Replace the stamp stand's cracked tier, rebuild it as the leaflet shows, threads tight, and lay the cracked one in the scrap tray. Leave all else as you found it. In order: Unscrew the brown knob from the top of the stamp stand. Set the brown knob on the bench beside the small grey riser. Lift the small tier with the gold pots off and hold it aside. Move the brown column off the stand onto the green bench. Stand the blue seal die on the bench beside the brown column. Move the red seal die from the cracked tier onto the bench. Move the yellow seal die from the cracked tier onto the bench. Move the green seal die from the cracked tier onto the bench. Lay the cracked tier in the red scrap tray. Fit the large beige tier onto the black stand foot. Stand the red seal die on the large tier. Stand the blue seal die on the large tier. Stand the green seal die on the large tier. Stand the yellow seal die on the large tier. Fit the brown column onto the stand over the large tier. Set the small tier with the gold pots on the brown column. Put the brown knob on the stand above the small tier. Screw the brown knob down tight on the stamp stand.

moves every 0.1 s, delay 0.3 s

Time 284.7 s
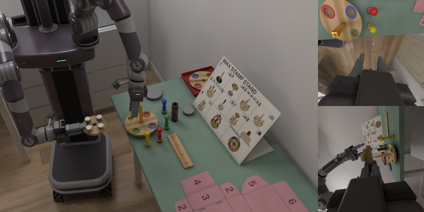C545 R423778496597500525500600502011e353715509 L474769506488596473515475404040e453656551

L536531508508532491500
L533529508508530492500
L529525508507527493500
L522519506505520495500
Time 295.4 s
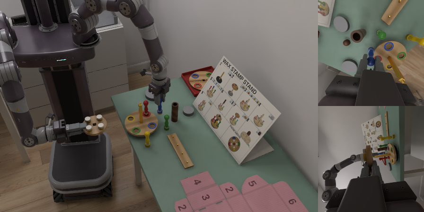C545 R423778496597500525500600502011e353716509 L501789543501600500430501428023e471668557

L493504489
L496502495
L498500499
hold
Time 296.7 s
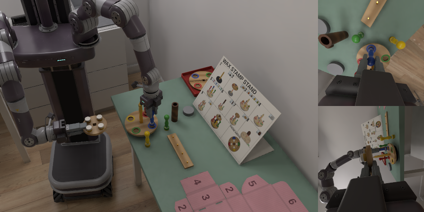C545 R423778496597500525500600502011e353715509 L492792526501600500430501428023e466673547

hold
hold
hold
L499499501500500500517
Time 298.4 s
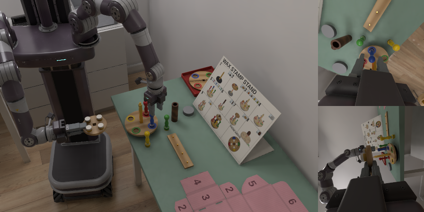C545 R423778496597500525500600502011e353715509 L498784524501600500430501428040e466668549

L510513511
L503506506
hold
hold
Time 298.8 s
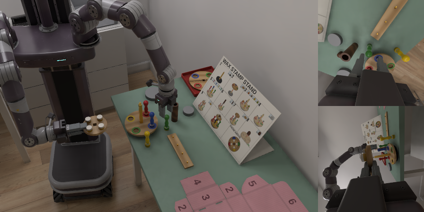C545 R423778496597500525500600502011e354715509 L508790527501600499430500429040e473676550

hold
hold
L499502502
L499505502
L499508501
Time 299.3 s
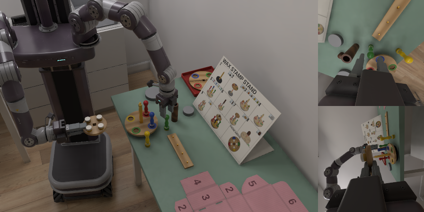C545 R423778496597500525500600502011e353715509 L509791528501600499430500428040e474677551

L499511501
L499514501
L499514501
L499510502
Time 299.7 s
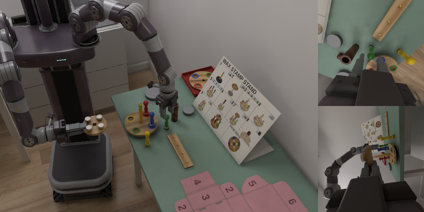C545 R423778496597500525500600502011e353715509 L509794528501600499430500428040e474679551

L499505501
L499502501
hold
hold
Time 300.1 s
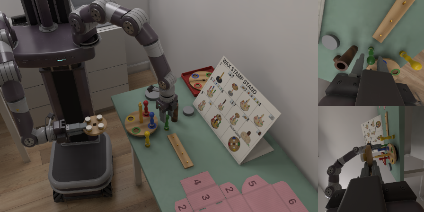C545 R423778496597500525500600502011e353715509 L509800528501600499430500428040e476684550

L499498501500500500460
hold
hold
hold
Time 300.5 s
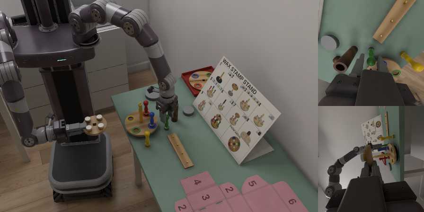C545 R423778496597500525500600502011e353715509 L509801528501600499430500428040e476685550

hold
L498494501
L498489500
L494483495
L489479488
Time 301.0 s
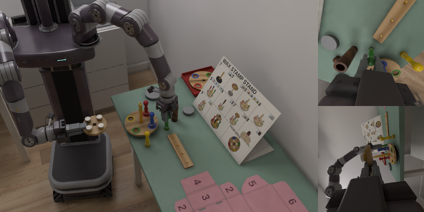C545 R423778496597500525500600502011e353715509 L509801528501600499430500428022e476685550

L482477479
L476477472
L469481473
L463487478
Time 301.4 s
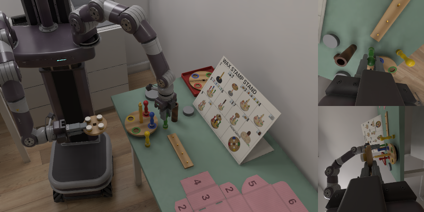C545 R423778496597500525500600502011e353715509 L507795526501600499430501428022e473680549

L458494491
L455500504
L457504512
L463506516
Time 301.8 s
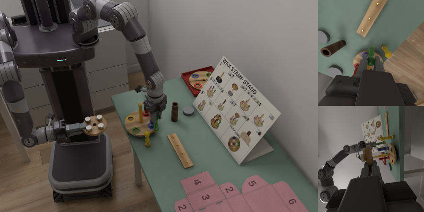C545 R423778496597499525500600502011e353715509 L494787514502600499430501429022e464673543

L473506514
L483504508
L492501504
L497500502
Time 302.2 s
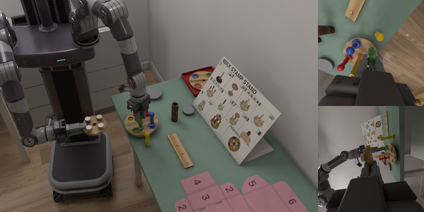C545 R423778496597499525500600502011e354715509 L479788516502600499430500428023e456668541

hold
hold
hold
L499499501
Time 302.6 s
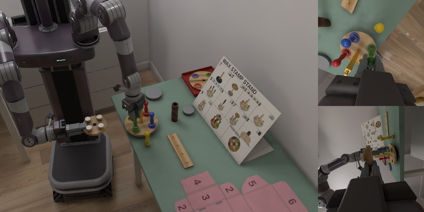C545 R423778496597500525500600502011e354715509 L473790519501600499430500428023e455668541

hold
L499501501
L499502501
L499504501
L499505501
L499505501
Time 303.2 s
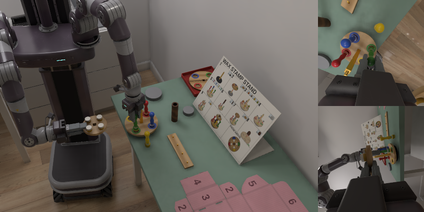C545 R423778496597500525500600502011e354715509 L473791519501600499430500428023e455669541

L499504501
L499502501
L499500501
L499499501
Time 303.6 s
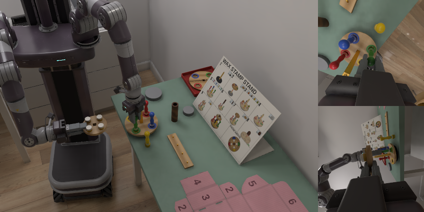C545 R423778496597500525500600502011e354715509 L473793519501600499430500428023e456671540

hold
hold
L499499501500500500517
hold
hold
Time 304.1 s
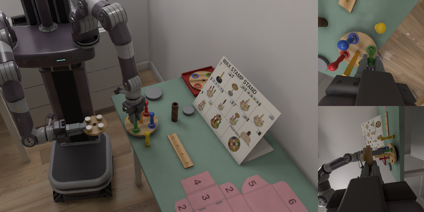C545 R423778496597500525500600502011e354715509 L473794519501600499430500428023e456672539

hold
L499496501
L499492501
L500486500
L501479497
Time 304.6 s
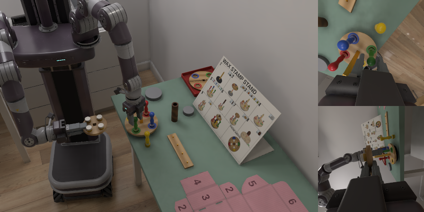C545 R423778496597500525500600502011e354715509 L473794519501600499430500428040e456672539

L507476491
L514481483500501500500
L520492475
L523506471
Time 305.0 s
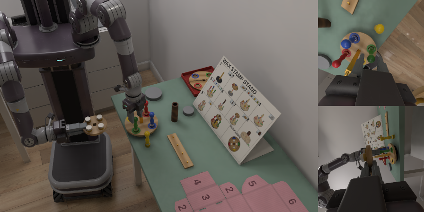C545 R423778496597500525500600502011e354715509 L473790519501600499430500428040e455668541

L521515474
L515516482499500500500
L508512490
L502506497
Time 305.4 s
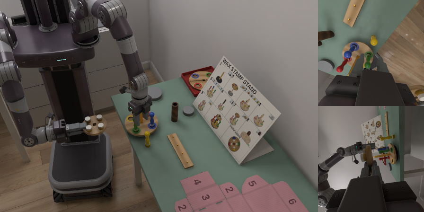C545 R423778496597500525500600502011e354715509 L482786508501600499429500429040e457670539

L499501500
hold
hold
hold
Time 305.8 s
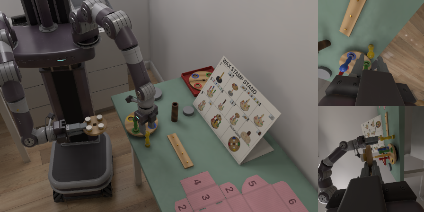C545 R423778496597500525500600502011e354715509 L487791503500600499429500429040e460678536

L499501501
L499504501
L499509501
L499513501
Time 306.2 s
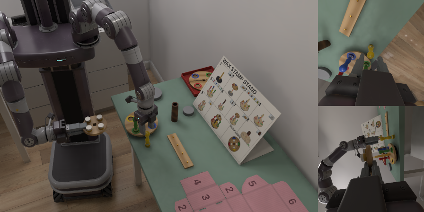C545 R423778496597500525500600502011e354715509 L487791502501600499429499429040e460678536

L500514501
L500513500
L499510500
L499506500
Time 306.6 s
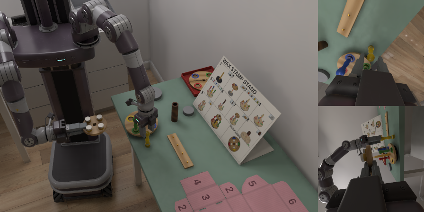C545 R423778496597500525500600502011e354715509 L487796502500600499429499429040e460681535

L499502501
hold
hold
L499498501500500500460
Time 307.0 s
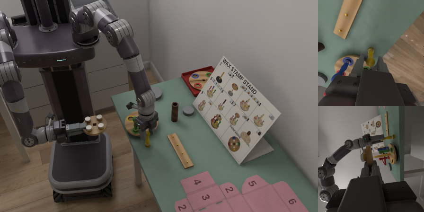C545 R423778496597500525500600502011e354715509 L487801502501600499429499429040e461686534

hold
L499499501
hold
L498498501
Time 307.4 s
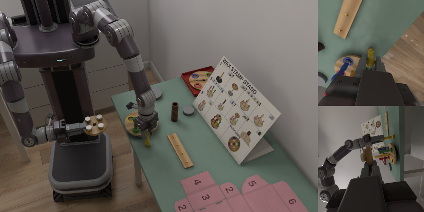C545 R423778496597500525500600502011e354715509 L487801502500600499429499429023e461686534

L497496501
L494492501
L485487503
L474483505
L462481506
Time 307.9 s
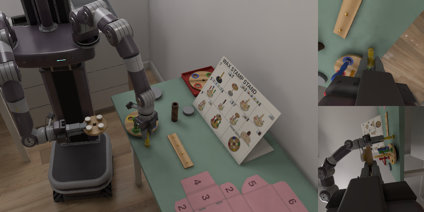C545 R423778496597500525500600502011e354715509 L486800502501600499429499429023e461685534

L454480508
L453482512
L458486517
L471490525
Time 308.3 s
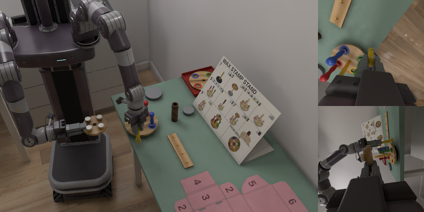C545 R423778496597499525500600502011e353715509 L474793504501600498430500429023e455677534

L486494534
L501498543
L510502549
L513503546
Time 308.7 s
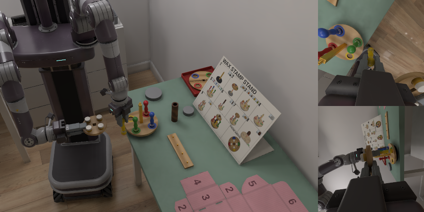C545 R423778496597499525500600502011e354715509 L459788512501600498429499429023e445667536

L512503538501499500500
L508502526
L504501516
L501500508
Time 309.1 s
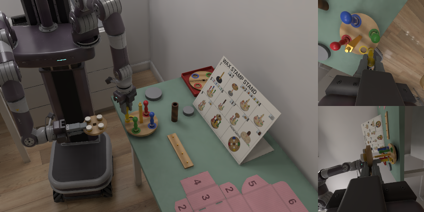C545 R423778496597500525500600502011e354715509 L463789531500600498430499429023e451664544

L500500503
L499500501
hold
hold
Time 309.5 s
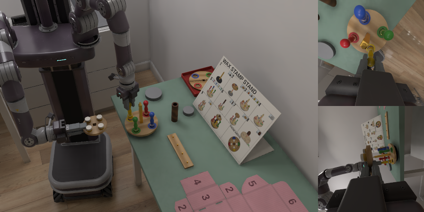C545 R423778496597500525500600502011e353715509 L465790537501600499430500429023e455664548

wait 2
L499499501
L500500501
L500501501
L500502501
L499503501
L499504501
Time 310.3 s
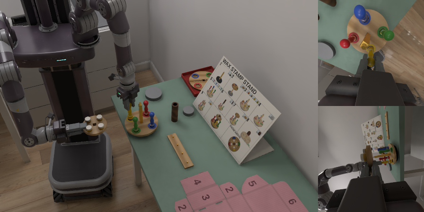C545 R423778496597500525500600502011e354715509 L465791537501600499430500429023e455665548

L499505501
L499504501
L499503501
hold
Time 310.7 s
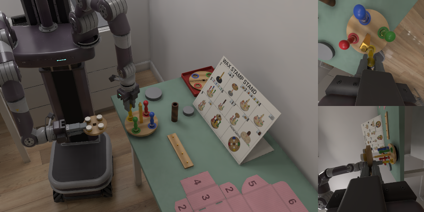C545 R423778496597500525500600502011e354715509 L466792537501600499430500429023e456666547

hold
hold
L499499501499500500517
hold
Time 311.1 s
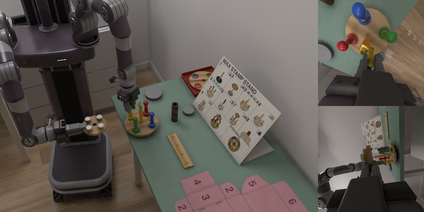C545 R423778496597500525500600502011e354715509 L466794537500600499430500428023e456668547

hold
hold
L499497500
L498492501
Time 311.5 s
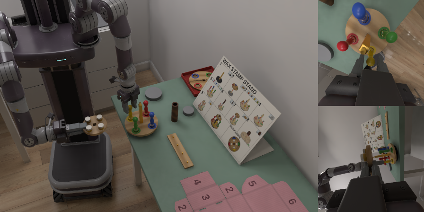C545 R423778496597500525500600502011e354715509 L466794537501600499430500428040e456668547

L499484501
L500476502
L505473505500500500506
L512476511
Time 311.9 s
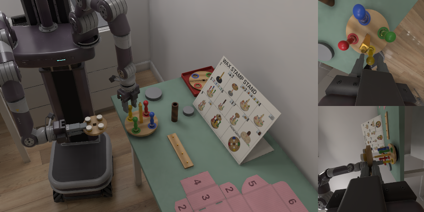C545 R423778496597500525500600502011e354715509 L466792537501600498430499429040e455667548

L524484519
L536494526
L544501527
L549506524
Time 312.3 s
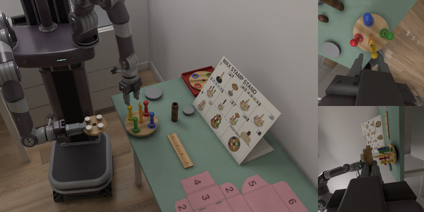C545 R423778496597499525500600502011e354715509 L470782540501600498430499429046e454658554

L551508514
L553507501501500499500
L552507490
L551507483
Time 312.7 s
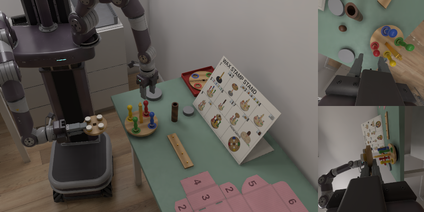C545 R423778496597500525500600502011e354715509 L490783550500600498430498428046e464660563

L543506483
L530505487
L518503492
L507501497
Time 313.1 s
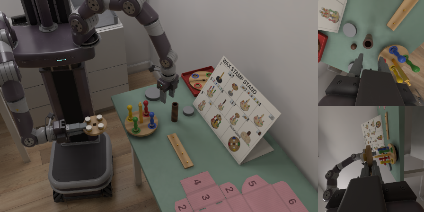C545 R423778496597500525500600502011e353715509 L512786546500600499430499429046e475670563

L501500500
L499500500
hold
hold
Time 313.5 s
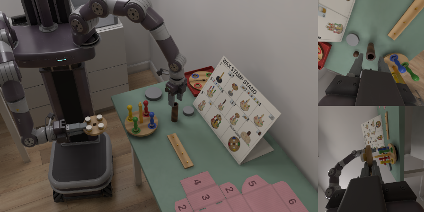C545 R423778496597500525500600502011e353715509 L519788543500600499430499429046e479676562

hold
L499501501
L499504501
L499509501
L499513501
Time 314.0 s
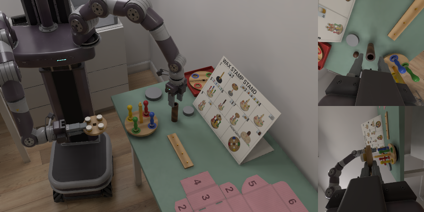C545 R423778496597500525500600502011e353715509 L519788542501600499430500429046e479676561

L499515501
L498514502
L498510502
L499506501500500500460
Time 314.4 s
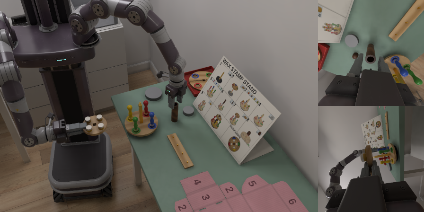C545 R423778496597500525500600502011e353715509 L519792542500600499430500429046e480680561

L499502501500500500460
L499500501500500499460
L499499501500500499490
L498498501500500500490
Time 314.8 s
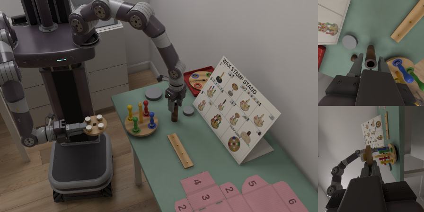C545 R423778496597500525500600502011e353715509 L519797543500600499430499429046e481684560

L496494500500500500490
L493487499
L486475498
L481465496
